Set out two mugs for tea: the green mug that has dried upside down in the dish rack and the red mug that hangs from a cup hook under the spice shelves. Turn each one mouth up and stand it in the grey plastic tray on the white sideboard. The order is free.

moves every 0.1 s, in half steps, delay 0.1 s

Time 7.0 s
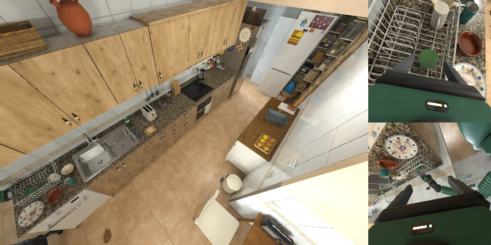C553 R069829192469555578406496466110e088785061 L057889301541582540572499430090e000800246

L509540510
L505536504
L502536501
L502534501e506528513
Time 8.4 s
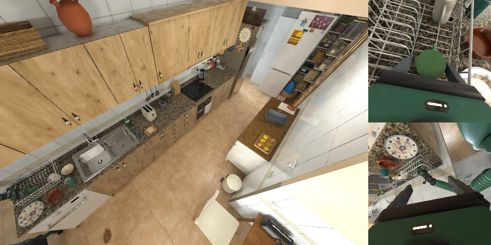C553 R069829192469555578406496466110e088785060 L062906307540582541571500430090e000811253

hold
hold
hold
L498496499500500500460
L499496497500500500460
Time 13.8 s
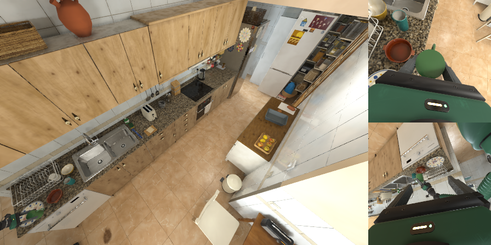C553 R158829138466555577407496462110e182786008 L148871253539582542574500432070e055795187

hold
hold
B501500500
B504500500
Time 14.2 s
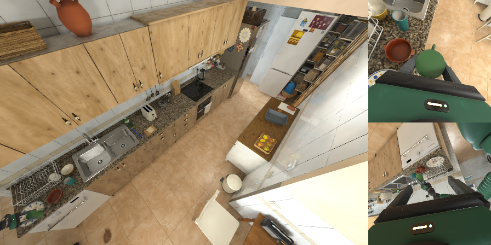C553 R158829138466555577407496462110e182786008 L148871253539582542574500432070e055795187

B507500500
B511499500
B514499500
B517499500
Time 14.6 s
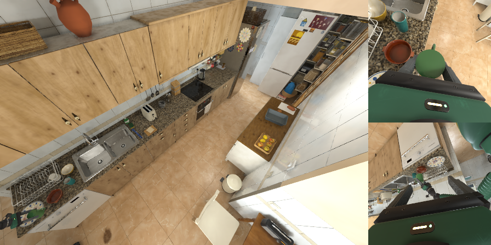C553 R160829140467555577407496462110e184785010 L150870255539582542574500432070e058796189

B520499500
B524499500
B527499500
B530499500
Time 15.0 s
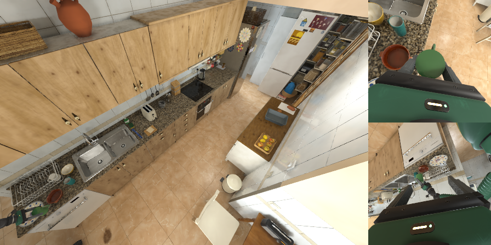C553 R167829146467555577407496462110e191785016 L156870261539582542574500432070e064796195

B533499500
B535499500
B538499500
B541498500
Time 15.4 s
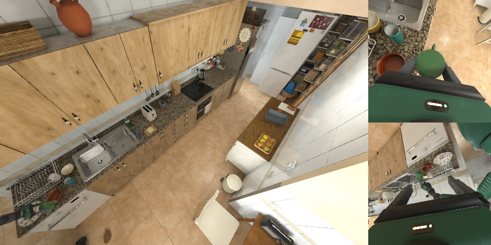C553 R178829156466555577407496462110e201785026 L167871271539582542574500432070e075796205

B544498500
B547498500
B549498500
B551498500
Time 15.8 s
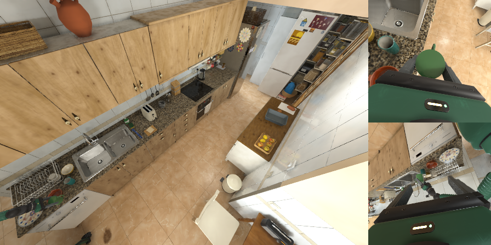C553 R192829170467555577407496462110e216785039 L181870285539582542574500432070e089796218

B554498500
B556498500
B558498500
B560498500
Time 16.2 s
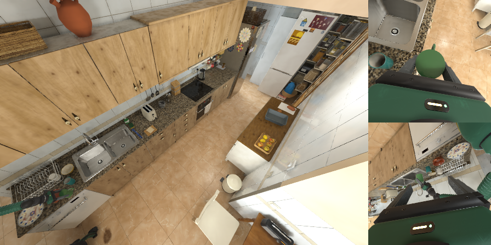C553 R207829184467555577407496462110e233785056 L197871299539582542574500432070e107795235

B562497500
B564497500
B566498500
B567498500
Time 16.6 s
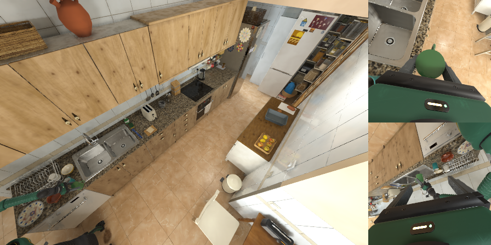C553 R230829205466555577407496462110e254785075 L219871320539582542574500432070e127795254

B568497500
B569497500
B571498500
B572497500
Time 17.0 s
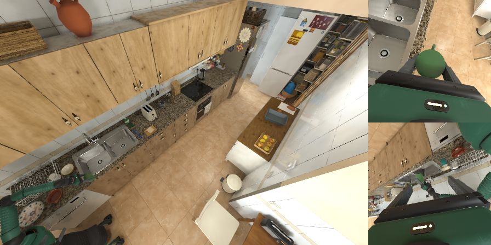C553 R252829226466555577407496462110e276785096 L242871341539582542574500432070e150795274

B572497500
B573497500
B573497500
B574497500
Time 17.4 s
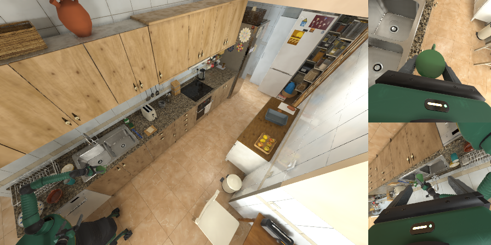C553 R273829246466555577407496462110e300785118 L263871361539582542574500432070e174795297

B574497500
B574497500
B574497500
B574498500
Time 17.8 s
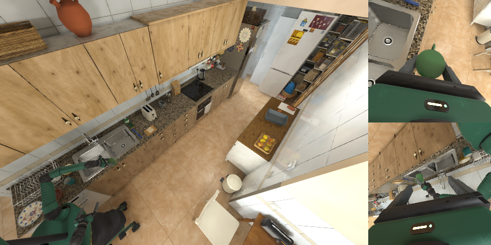C553 R301829271466555577407496462110e325785141 L290871386539582542574500432070e198795319

B574498500
B573497500
B572497500
B571497500
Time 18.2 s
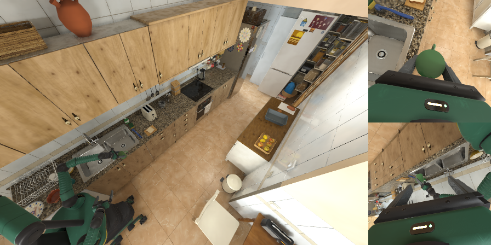C553 R325829294466555577407496462110e349785163 L315871409539582542574500432070e222795342

B571497500
B570497500
B568497500
B567498500
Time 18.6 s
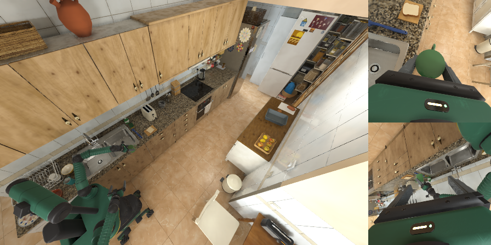C553 R349829316466555577407496462110e372785185 L338871431539582542574500432070e246795364

B566498500
B564498500
B562497500
B560497500
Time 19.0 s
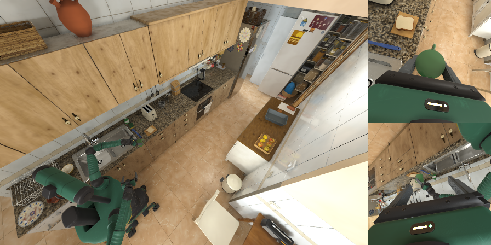C553 R370829336466555577407496462110e394786206 L360871451539582542574500432070e267795384

B558498500
B556498500
B554498500
B552498500
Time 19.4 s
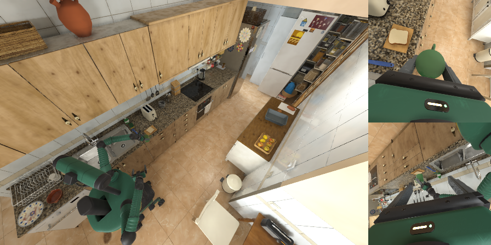C553 R390829354466555577407496462110e413786223 L379871469539582542574500432070e287795402

B550498500
B547498500
B544498500
B541498500
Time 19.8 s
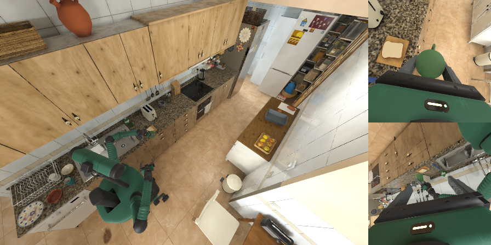C553 R406829370466555577407496462110e430786239 L396871485539582542574500432070e303795418

B539499500
B536499500
B533499500
B530499500
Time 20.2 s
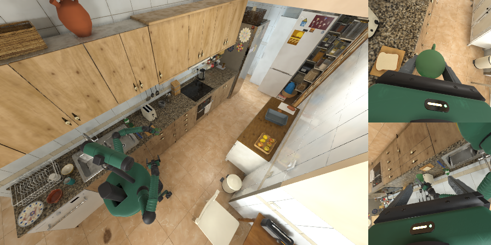C553 R419829381466555577407496462110e443786251 L409871496539582542574500432070e316795430

B527499500
B524499500
B521499500
B517499500
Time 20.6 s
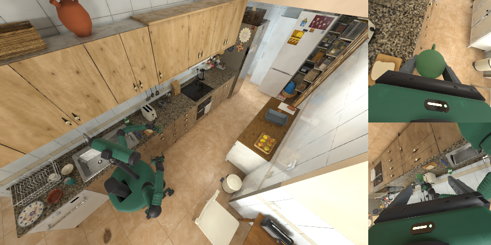C553 R428829390466555577407496462110e452786259 L418871505539582542574500432070e325795438

B514500500
B511500500
B508500500
B504500500
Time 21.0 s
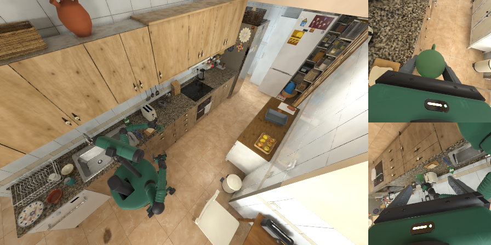C553 R433829395466555577407496462110e457786264 L423871510539582542574500432070e330795443

hold
hold
hold
hold
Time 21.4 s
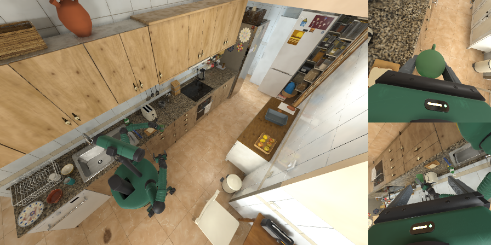C553 R434829395466555577407496462110e458786265 L423871510539582542574500432070e331795443

hold
hold
B503500500
B506500500
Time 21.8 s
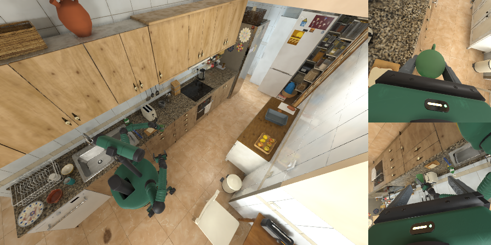C553 R434829395466555577407496462110e458785265 L423871510539582542574500432070e331795444

B510500500
B514500500
B517500500
B521500500
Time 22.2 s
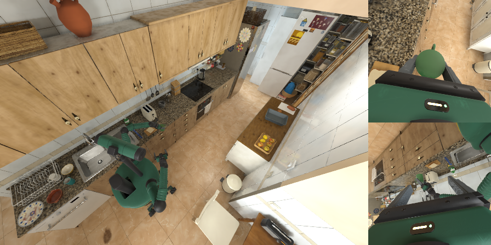C553 R437829398467555577407496462110e461785268 L426870513539582542574500432070e334796447

B525500500
B528500500
B531500500
B535500500
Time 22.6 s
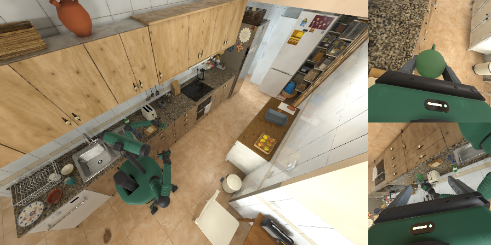C553 R444829406467555577407496462110e468785276 L434871521539582542574500432070e342796454

B539500500
B542500500
B544500499
B547500499
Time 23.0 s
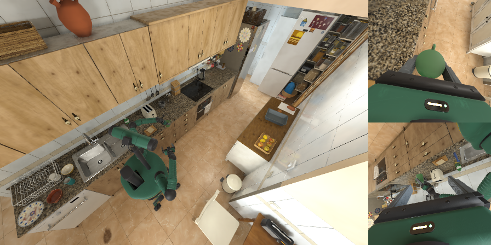C553 R456829418467555577407496462110e480785288 L446871533539582542574500432070e354796466

B550500500
B553500500
B556500500
B558500500
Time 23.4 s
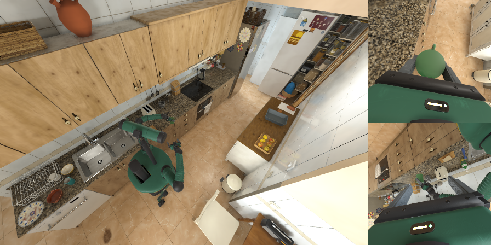C553 R472829434467555577407496463110e496785303 L462870549539582542574500432070e370795482

B560500500
B562501500
B564501500
B566500499
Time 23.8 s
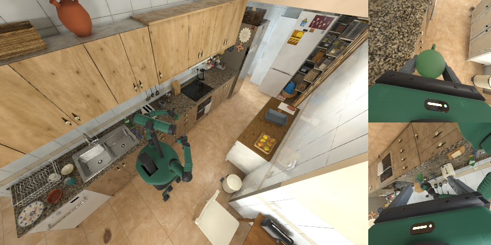C553 R491829453467555577407496463110e515785323 L481871568539582542574500432070e389795502

B568500499
B569500500
B570500500
B571500500
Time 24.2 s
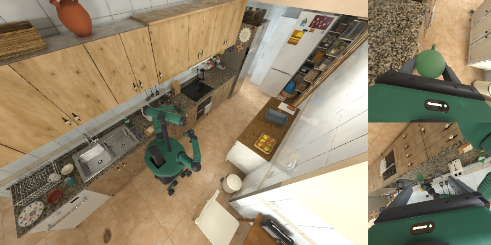C553 R513829475467555577407496463110e536785344 L503871590539582542574500432070e410795523

B572500500
B573500500
B573500500
B573500499
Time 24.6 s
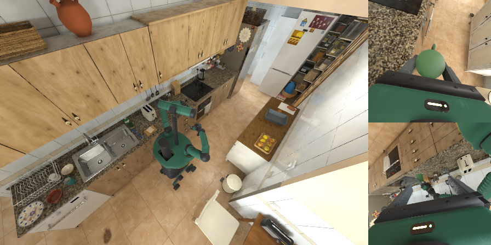C553 R536829497467555577407496463110e559785367 L526871612539582542574500432070e433795546

B574500499
B574500500
B573500500
B573500500
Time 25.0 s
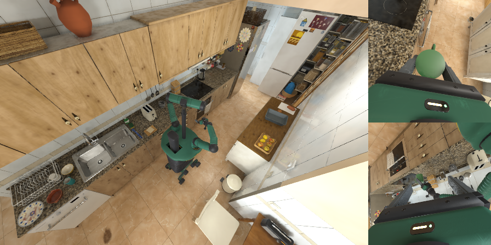C553 R559829521467555577407496463110e583785390 L549871636539582542573500432070e457795570

B572500500
B571500500
B570500499
B569500499
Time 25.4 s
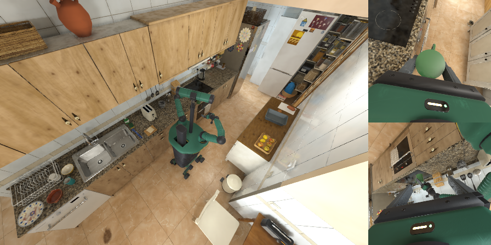C553 R583829544467555577407496463110e606786413 L573871659539582542573500432070e480795593

B568500500
B566500500
B564500500
B562500500
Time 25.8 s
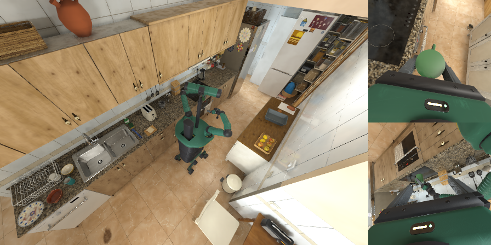C553 R604829566467555577407496463110e627786435 L595871681539582542573500432070e502795614

B560500500
B558501500
B556501499
B553500499
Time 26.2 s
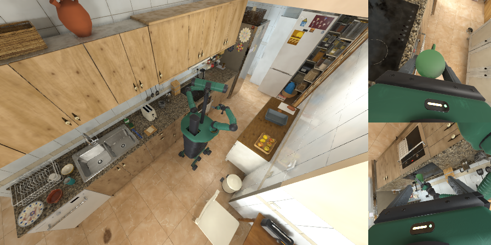C553 R624829585467555577407496463110e646786454 L614871700539582542573500432070e521795634

B550500500
B547500500
B544500500
B541500500
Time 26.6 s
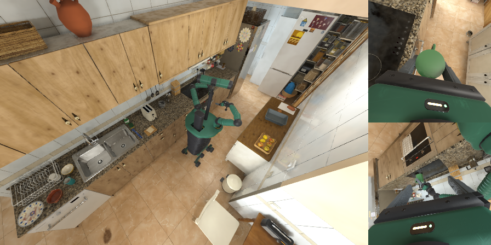C553 R640829601467555577407496463110e662786470 L630871716539582542573500432070e537795650

B538500500
B535500500
B532500500
B529500500
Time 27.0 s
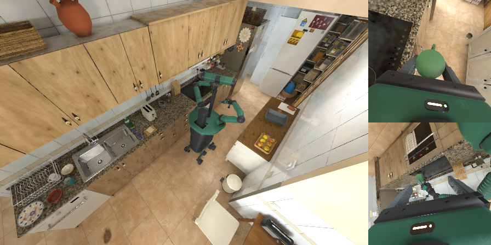C553 R652829613467555577407496463110e675786482 L643871728539582542573500432070e550795662

B525500500
B521500500
B517500500
B513500500
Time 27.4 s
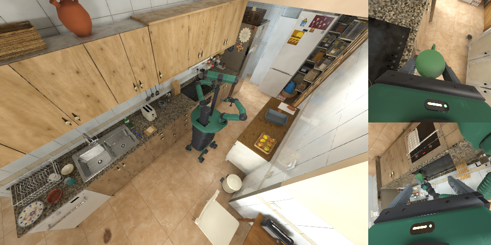C553 R661829621467555577407496463110e683786490 L651871736539582542573500432070e558795670

B510500500
B507500500
hold
hold
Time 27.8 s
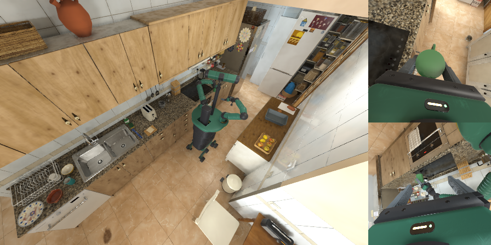C553 R664829625467555577407496463110e686786494 L654871740539582542573500432070e561795673

hold
hold
hold
hold
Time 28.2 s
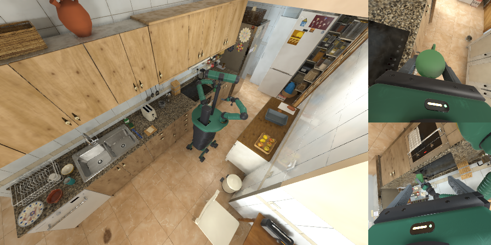C553 R664829624467555577407496463110e686786494 L654871739539582542573500432070e561795674

R519506511504500499484 L517498468491496495500
R538516524509498499500 L533502435480492491500
R554524533513498498500 L546502414472492488500
R565528537516498497500 L556502405467492486500
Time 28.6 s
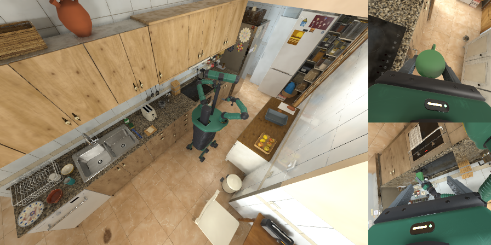C553 R667831628467552578407497462096e691787496 L657871733541583538575493434070e562795674

R567532538516498497500 L559500402465490486500
R566536536518498496500 L558496399465488486500
R561544532523498495500 L558490399467488484500
R557550526527496495500 L560486400467490484500
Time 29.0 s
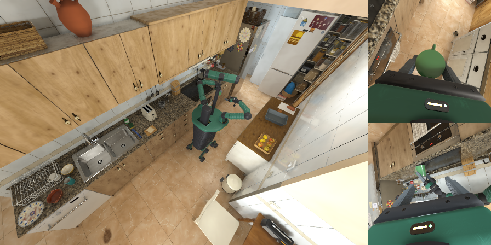C553 R682838637465543583408503460094e706796502 L670872714548586520578469445070e565796675

R552552520529496495500 L561482403465490484500
R551554518527496495500e546646501 L562478405465490484500
R552552520527496495500e532652507 L560474406465490484500
R556548521525496494500e517644519 L562470407465490484500
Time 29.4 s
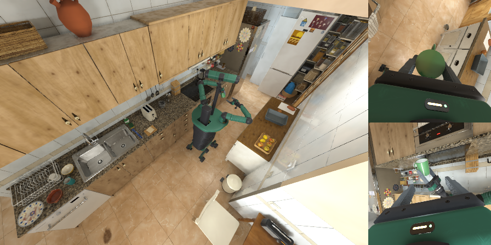C553 R693850642463526589410514458094e719824504 L684869694557582504577449462070e570796676

R554544521523498495500 L560468413467490484500
R553540518520498496500 L558466418467490484500
R543532515518498498500 L550466428471492486500
R534526512514498496500 L542470440476492490500
